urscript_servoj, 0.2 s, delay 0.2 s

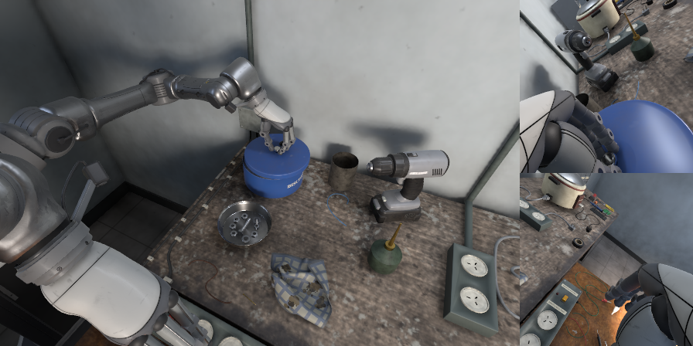R joints 104 37 -63 86 -108 93 -112, 623 37 300, 0 0 -100, 100 0 0, 104, tips 9 -10 133, 25 112 135, 7 113 135, -11 113 131. L joints -4 80 18 114 69 -74 29, 522 600 139, 0 0 -100, -99 -15 0, 13, tips 16 -37 134, 25 -65 135, 6 -66 136, -11 -60 131. Torso joints 585. Camera 807 -17 688, -35 63 -69, 89 46 -3
servoj([1.8079, 0.6515, -1.0998, 1.4978, -1.8827, 1.6264, -1.9461]) # right
rq_move(0) # right
set_thumb([0.009, -0.010, 0.133]) # right
set_index([0.025, 0.112, 0.135]) # right
set_middle([0.007, 0.113, 0.135]) # right
set_ring([-0.011, 0.113, 0.131]) # right
servoj([-0.0734, 1.3958, 0.3161, 1.9939, 1.1976, -1.2959, 0.5068]) # left
rq_move(224) # left
set_thumb([0.016, -0.037, 0.134]) # left
set_index([0.025, -0.065, 0.135]) # left
set_middle([0.006, -0.066, 0.136]) # left
set_ring([-0.011, -0.060, 0.131]) # left
set_torso([0.585])

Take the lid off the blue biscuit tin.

servoj([0.2951, 1.3917, -0.0407, 1.8968, 1.2098, -1.2632, 0.4563]) # left
rq_move(255) # left
set_thumb([0.016, -0.049, 0.130]) # left
set_index([0.024, -0.058, 0.133]) # left
set_middle([0.006, -0.061, 0.134]) # left
